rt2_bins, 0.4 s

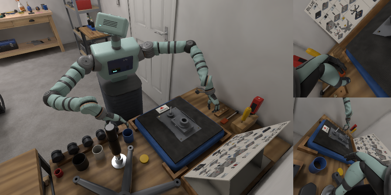R 574 -189 193, 0 0 -100, 38 93 0, 81, tips 8 -16 101, 20 101 99, 3 104 102. L 650 441 98, -1 0 -100, -98 -19 1, 18, tips 13 -24 105, 20 -55 105, 6 -55 105. Base. Camera 1144 -261 839, -70 32 -64, 44 90 -3

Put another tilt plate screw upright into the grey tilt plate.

0 128 128 128 128 128 128 0 128 128 128 128 128 128 128 128 128 127 196 97 128 127 133 197 128 128 128 128 128 128 128 128 128 128 128 128
